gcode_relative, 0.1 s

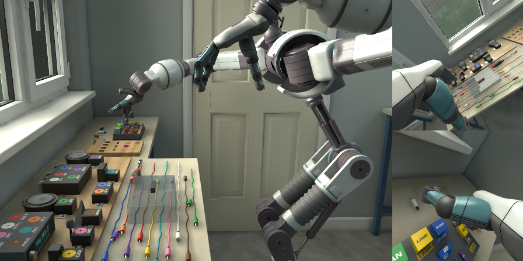R 792 -376 42, 2 0 -100, 50 -87 1, 0, tips 116 60 78, 26 80 137, 9 54 93. L 362 581 370, 0 0 -100, -100 0 0, 119, tips 22 14 152, 30 -130 154, 6 -130 154. Base. Camera 444 1503 487, 0 -97 -25, -100 0 0

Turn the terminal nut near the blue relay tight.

T1 G91 G1 X0.8 Y-0.9 Z-0.2 A-0.5 B-0.3 C-7.6 S0.1
